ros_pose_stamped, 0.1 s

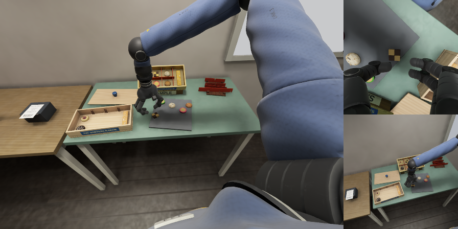R 713 -165 64, 1 -1 -100, -11 99 -1, 39, tips 0 -32 159, 15 29 160, -15 30 160. Base. Camera 129 -38 632, 63 -29 -72, -42 -91 0
pose: {position: {x: 0.7130, y: -0.1653, z: 0.0643}, orientation: {x: -0.057, y: 0.998, z: -0.007, w: 0.003}}
gripper: {position: 0.0391}
thumb: {thumb_x: 0.0000, thumb_y: -0.0320, thumb_z: 0.1587}
index: {index_x: 0.0152, index_y: 0.0295, index_z: 0.1599}
middle: {middle_x: -0.0152, middle_y: 0.0298, middle_z: 0.1603}
base: {forward: 0.0000, left: 0.0000, turn_left: 0.000}

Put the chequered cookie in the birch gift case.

pose: {position: {x: 0.7049, y: -0.1869, z: 0.0506}, orientation: {x: -0.070, y: 0.998, z: -0.004, w: -0.002}}
gripper: {position: 0.0390}
thumb: {thumb_x: 0.0000, thumb_y: -0.0319, thumb_z: 0.1587}
index: {index_x: 0.0152, index_y: 0.0293, index_z: 0.1598}
middle: {middle_x: -0.0152, middle_y: 0.0291, middle_z: 0.1602}
